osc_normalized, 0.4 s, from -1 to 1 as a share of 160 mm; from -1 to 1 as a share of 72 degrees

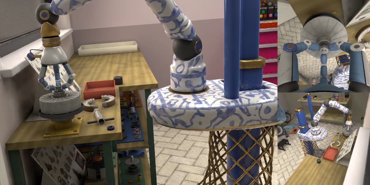R 542 119 949, 0 0 -100, -78 -63 0, 26, tips 0 -21 133, 18 11 133, -18 11 133. Camera 325 1209 1225, -5 -96 -28, -99 8 -7

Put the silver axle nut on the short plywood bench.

[0.004, -0.001, 0.000, -0.002, -0.004, -0.370, 0.63, 0.000, 0.000, 0.000, 0.000, 0.000, 0.000, 0.000, 0.000, 0.000]
